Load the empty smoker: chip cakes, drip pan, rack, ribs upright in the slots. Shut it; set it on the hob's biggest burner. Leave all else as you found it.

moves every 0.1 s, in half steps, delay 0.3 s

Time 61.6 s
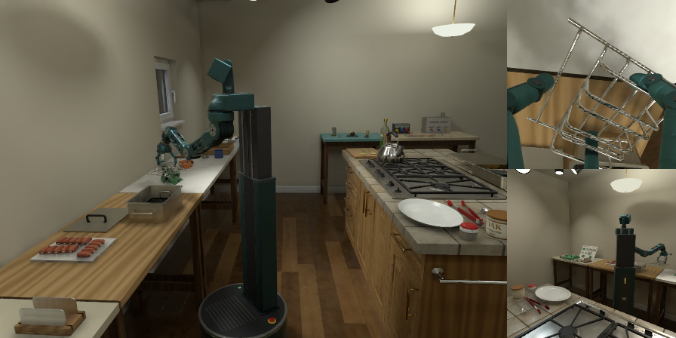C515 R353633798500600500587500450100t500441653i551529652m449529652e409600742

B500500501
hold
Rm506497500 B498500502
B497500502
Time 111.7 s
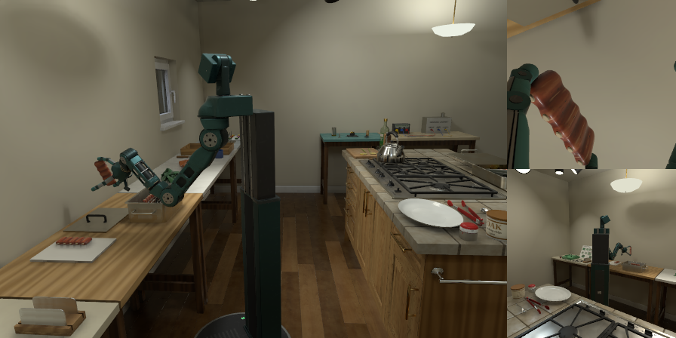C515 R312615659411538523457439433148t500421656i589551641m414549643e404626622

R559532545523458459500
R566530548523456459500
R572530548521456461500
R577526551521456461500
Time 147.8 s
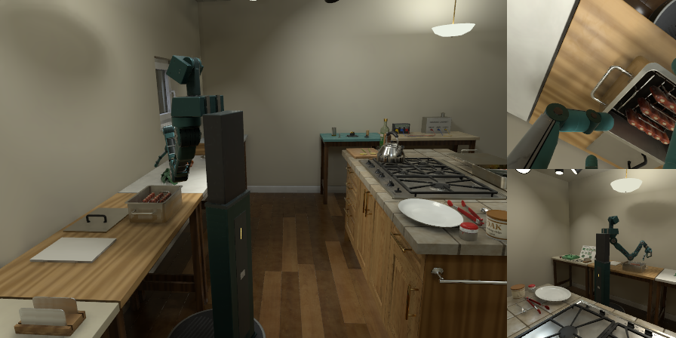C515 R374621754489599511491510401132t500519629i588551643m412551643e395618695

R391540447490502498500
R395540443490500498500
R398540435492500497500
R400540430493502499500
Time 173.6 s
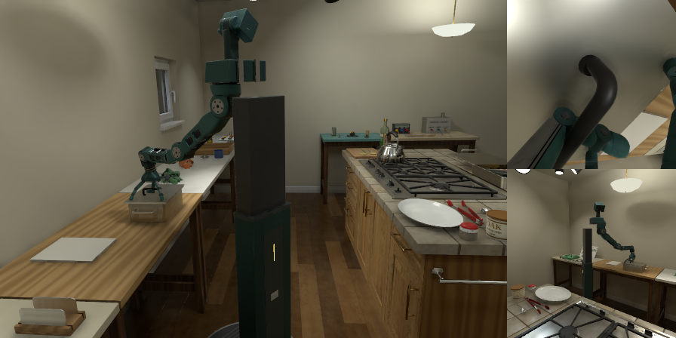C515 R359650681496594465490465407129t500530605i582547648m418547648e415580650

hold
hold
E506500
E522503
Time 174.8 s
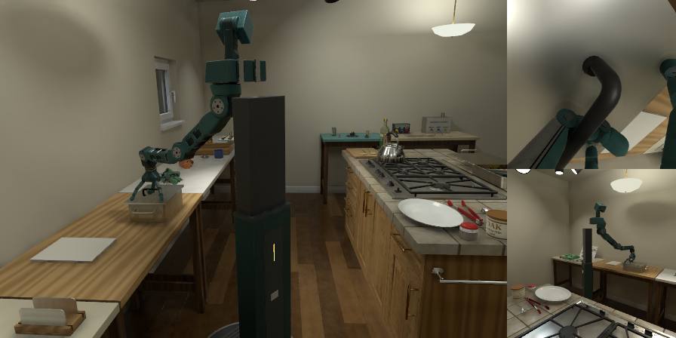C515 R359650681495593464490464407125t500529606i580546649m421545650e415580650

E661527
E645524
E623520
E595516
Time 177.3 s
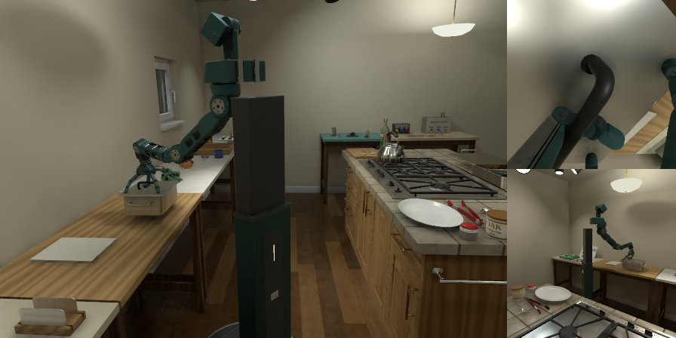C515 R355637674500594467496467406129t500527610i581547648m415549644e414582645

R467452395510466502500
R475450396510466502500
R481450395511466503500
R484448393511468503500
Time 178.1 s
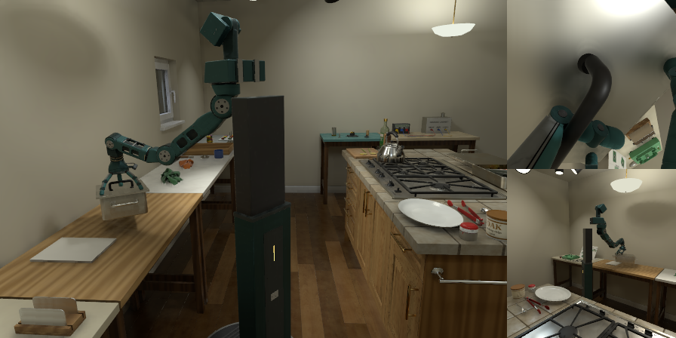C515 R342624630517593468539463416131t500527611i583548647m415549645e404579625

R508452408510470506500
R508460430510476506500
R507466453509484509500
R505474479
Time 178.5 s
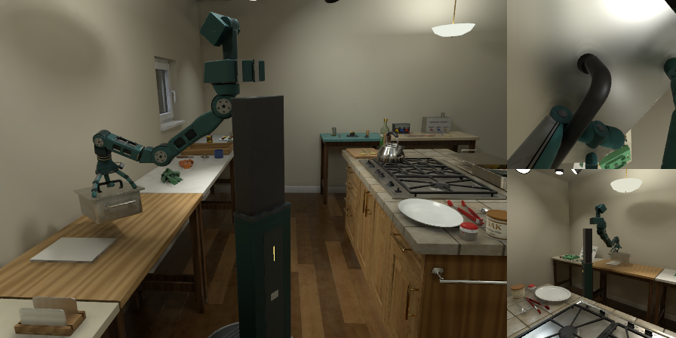C515 R342617608526592472558462428131t500527611i583548647m415549645e401577614

hold
R502482504509500509500
hold
hold
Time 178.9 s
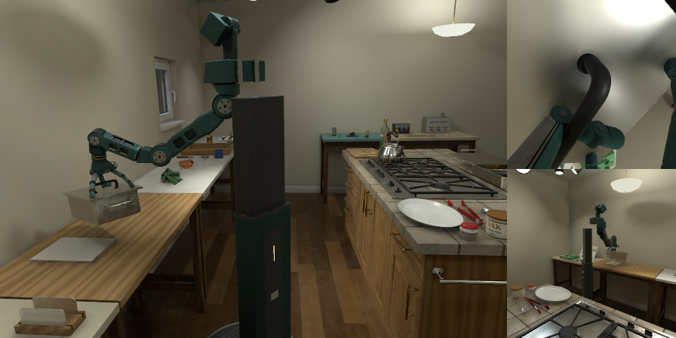C515 R343615599529592474565461434131t500527611i583548647m415549645e401576608

R501480502514500513500
R501480502516500517500
hold
R503482501
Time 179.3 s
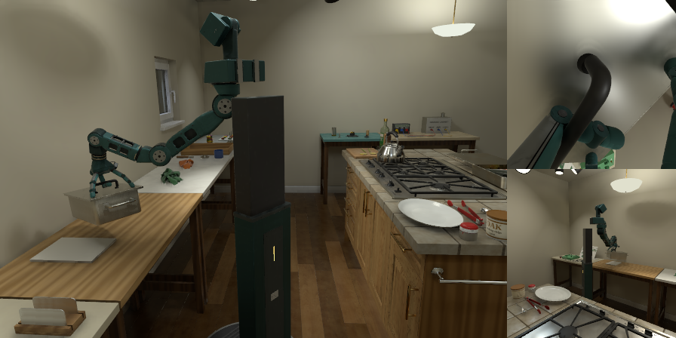C515 R343615599530592474564461434131t500527611i583548647m415549645e401575608

B500500497
B500500489
B500500477
B500500464
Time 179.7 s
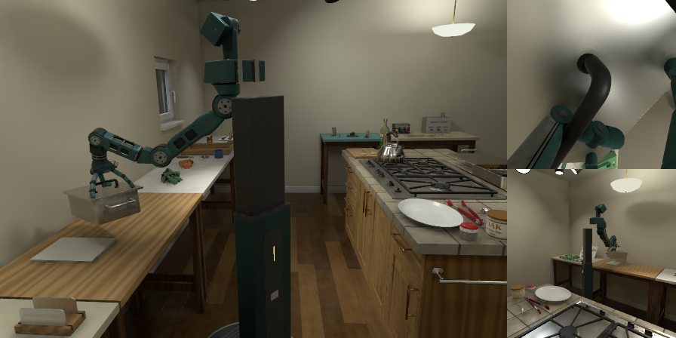C515 R343615599527593476565464434131t500527611i583548647m415549645e402576607

R502482508511502512500 B500500454
B500500446
B500500438
B500500431
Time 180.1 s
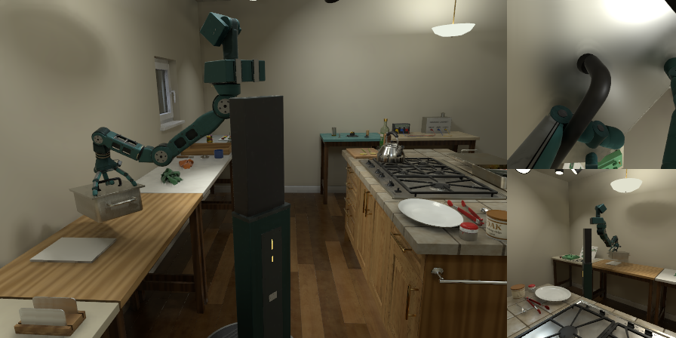C515 R343615609526593474560464429131t500527611i583548647m415549645e402576612

B500500425
R503480500512500511500 B500500422
R504480501 B500500418
B500500417
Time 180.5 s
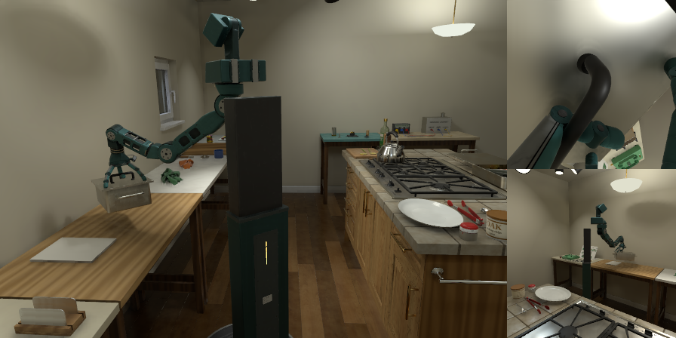C515 R348615636520593471546464419131t500527611i583548647m415549645e406577626

R504482501514500509500 B500500417
B500500419
B500500423
B500500427
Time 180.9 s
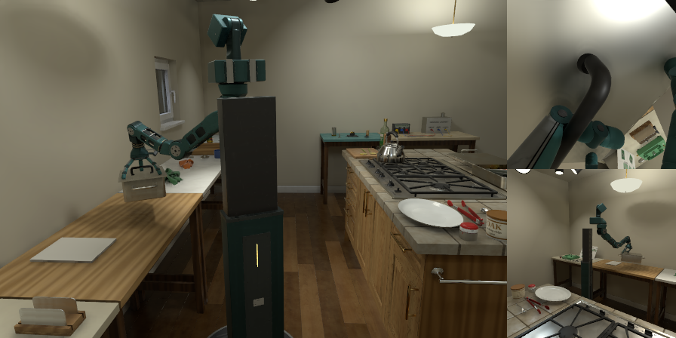C515 R360615668512594467526465410131t500527611i583548647m415549645e414577644

B500500434
R502482496513500505500 B500500441
B500500450
B500500460
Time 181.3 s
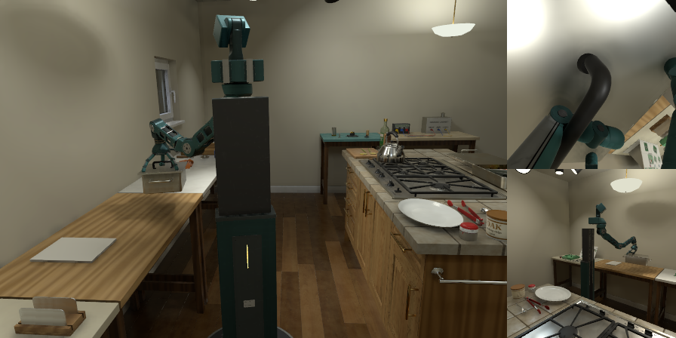C515 R378615693504594466505465406131t500527611i583548647m415549645e426577658

B500500470
R499480498 B500500481
R497482495 B500500492
R497482495514498501500 B503500496
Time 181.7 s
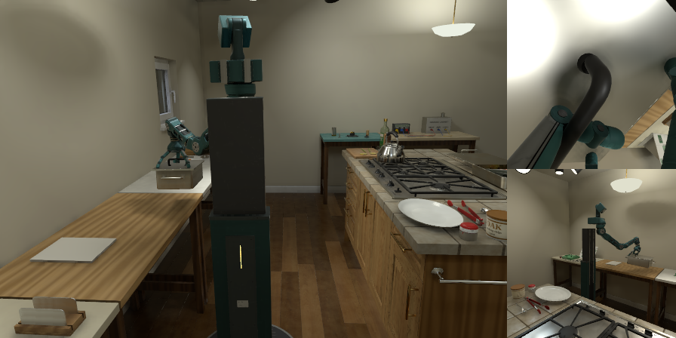C515 R392615707498594465492465407131t500527611i583548647m415549645e436578667

B507500492
R502482500517500497500 B512500484
R507482507517500497500 B517500475
R509482508514500499500 B523499468
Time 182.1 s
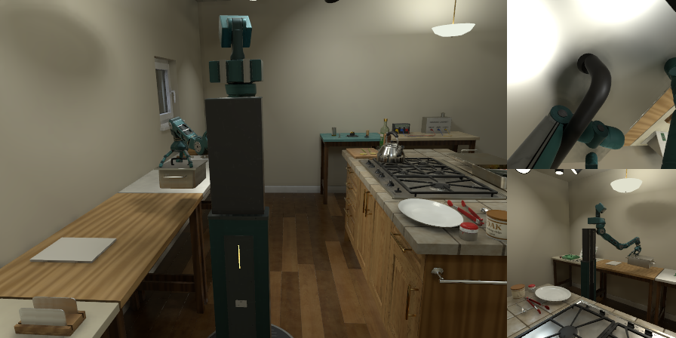C515 R394615709497593465491464407131t500527611i583548647m415549645e439578668

R509482508 B527499461
B531499457
B536498452
R502480498516500495500 B541498445
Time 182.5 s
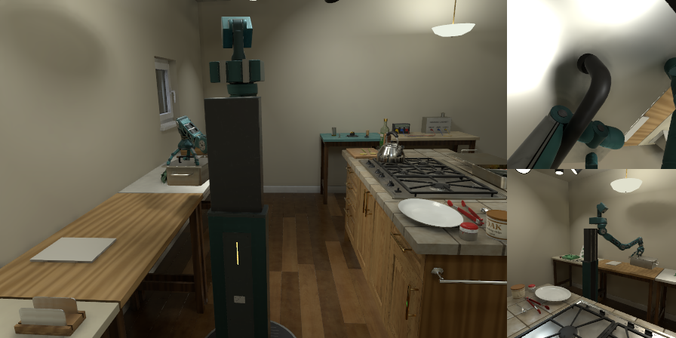C515 R404615724495594466484465408131t500527611i583548647m415549645e444578678

R504480502516502497500 B544498440
B547497435
R506482502514500497500 B551497429
B554496426
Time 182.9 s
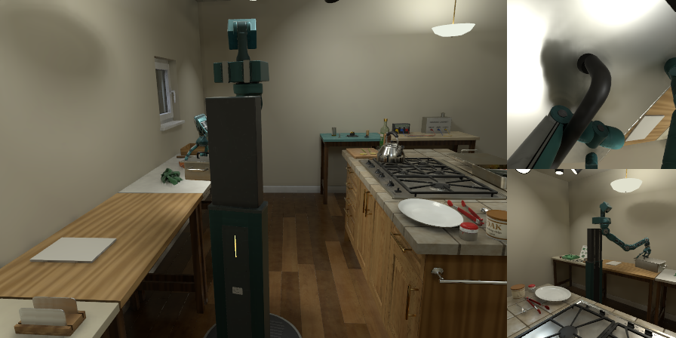C515 R426615750491594467470466411131t500527611i583548647m415549645e457578697

B557496424
R506480499 B559496420
B561495418
B562495414
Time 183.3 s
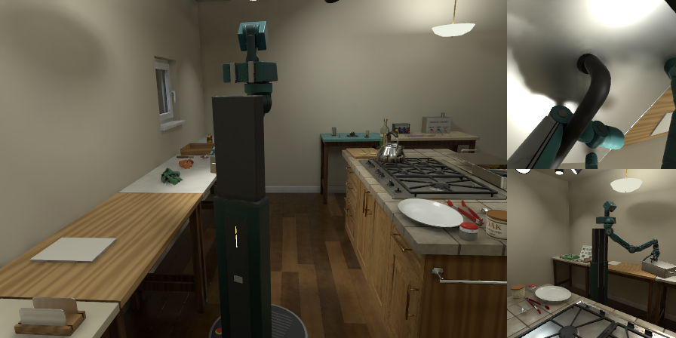C515 R462615780484594470452466419131t500527611i583548647m415549645e481578721

R505480496512502493500 B563494413
R505480496513502494500 B564494414
B565494414
R503480493512500492500 B564495415
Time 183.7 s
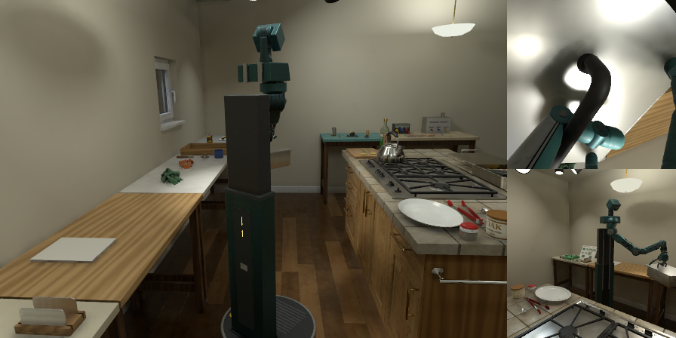C515 R513615806477594474434466434131t500527611i583548647m415549645e516577744

B563494415
R500480494511500491500 B562494415
B561495417
R501478493509500490500 B560495421
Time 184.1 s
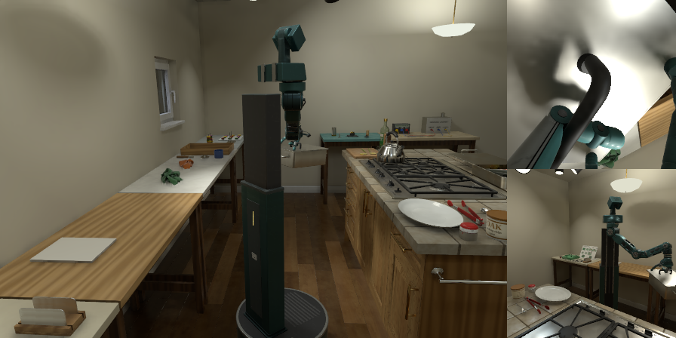C515 R570615818470594482419465453131t500527611i583548647m415549645e558578757

R498480493 B558495423
R499480494508500489500 B554495426
B551496432
B549496436
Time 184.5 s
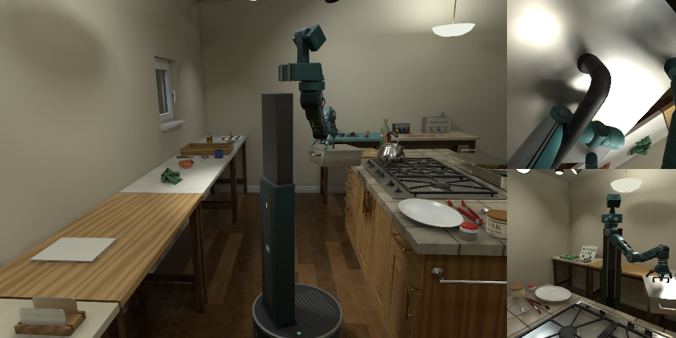C515 R626615816465593490411464473131t500527611i583548647m415549645e600578760

R496480496504500488500 B545497441
B540497446
B536497452
B533498458
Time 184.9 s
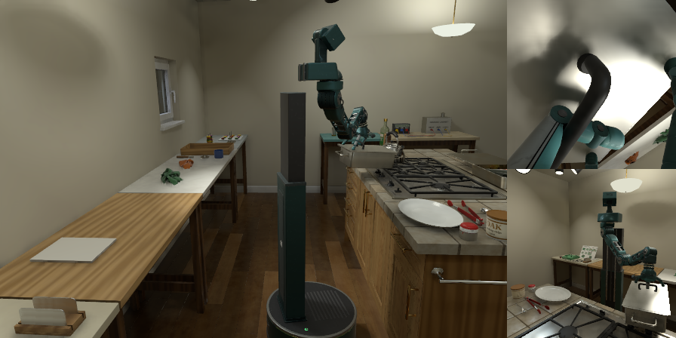C515 R671615804463593498407463492131t500527611i583548647m415549645e635578753

R495478496502500486500 B528498467
B523498474
R494480501501498486500 B518499479
R494480501501498486500 B513499486
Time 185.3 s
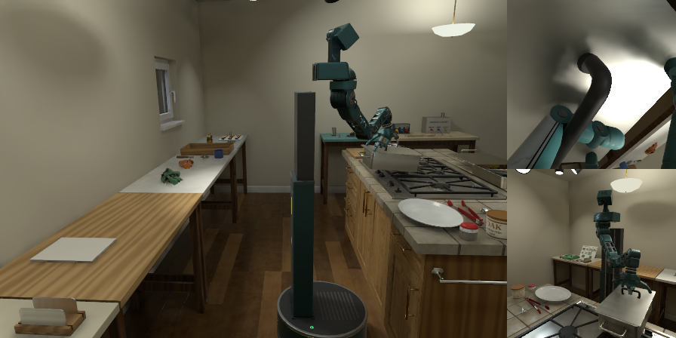C515 R702615789462593504408462506130t500527611i583548647m415549645e660578744

R491480502 B508499491
hold
hold
hold
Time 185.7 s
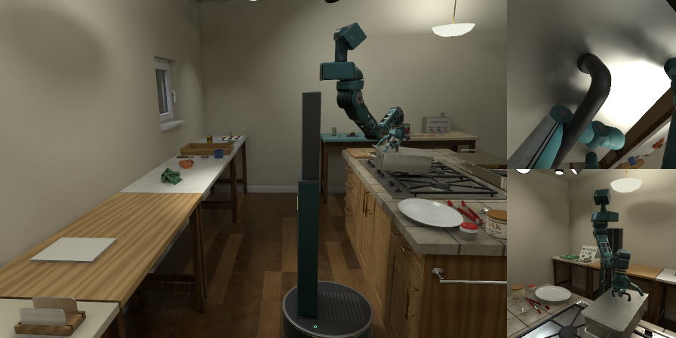C515 R714615782462592507408462511130t500527611i583548647m415549645e672578738

R498482498495500483500
R503482496491500480500
R503482496491500480500
hold
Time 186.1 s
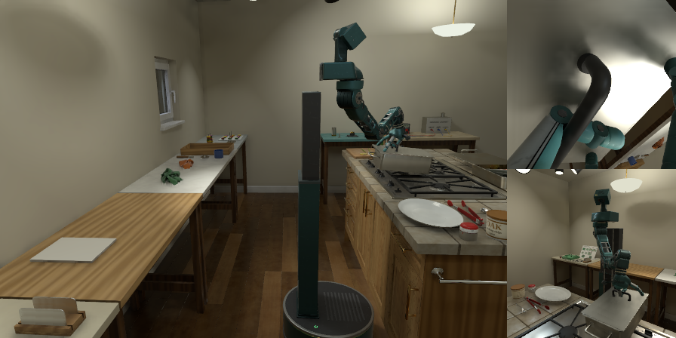C515 R713615782462592507408462511131t500527611i583548647m415549645e673578738

R498480498497500483500
R496480497497500483500
hold
R498482498497498485500
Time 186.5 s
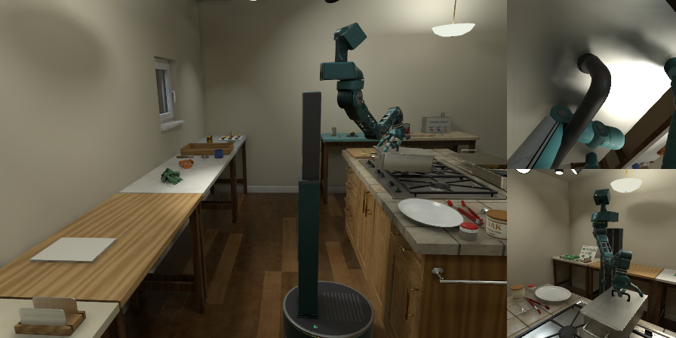C515 R714615782465594503407465513131t500527611i583548647m415549645e672577739

R499482496500500486500 B500500500
R499482496
hold
R498482498497500485500
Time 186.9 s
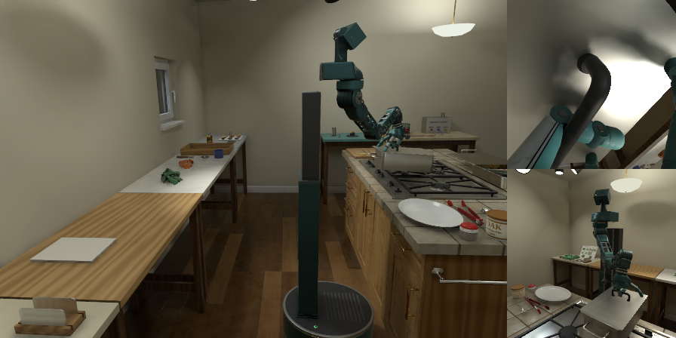C515 R714615781466594502407466513131t500527611i583548647m415549645e672577739

hold
hold
hold
R514482480
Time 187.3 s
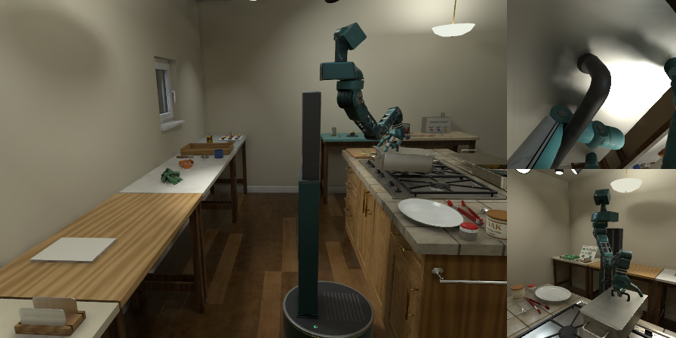C515 R714615781465594503407465513131t500527611i583548647m415549645e672578739

R529486462
R547490439499500484500
R558490425499500482500
R562492415
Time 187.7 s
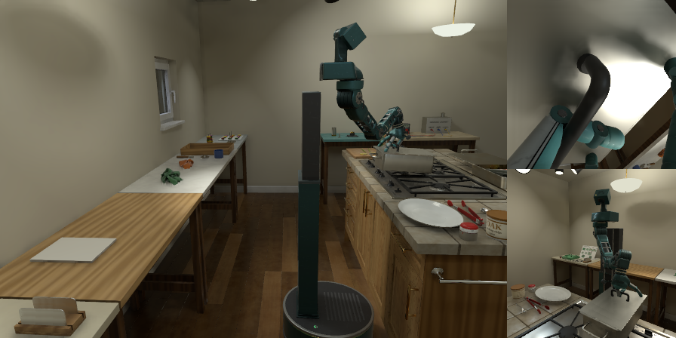C515 R715615779465594503407465513131t500527611i583548647m415549644e672578738

R558492413497500481500
R552492414497498481500
R550490413
R548490413499500482500
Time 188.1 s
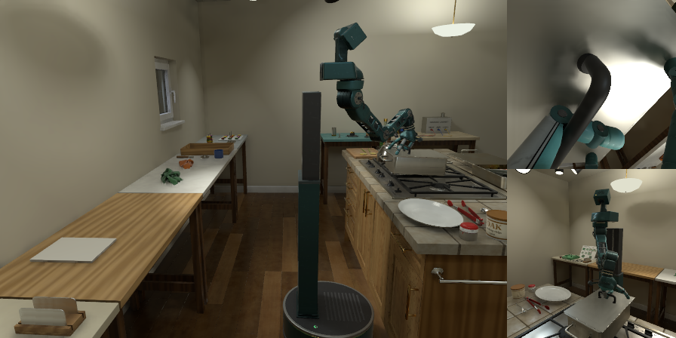C515 R727617764467594503407467513131t500527611i583548647m415549645e677579731

R544492410499500482500
R538492411500500480500
R533490415
R524488433497500481500
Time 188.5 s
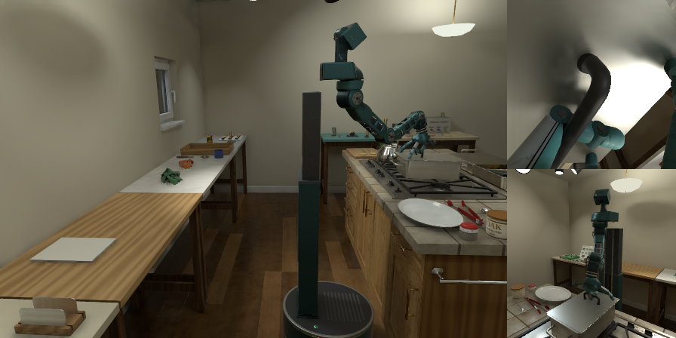C515 R738619746469595503406469512131t500527611i583548647m415549645e682580721

R516484456
R507482481
hold
R498480502
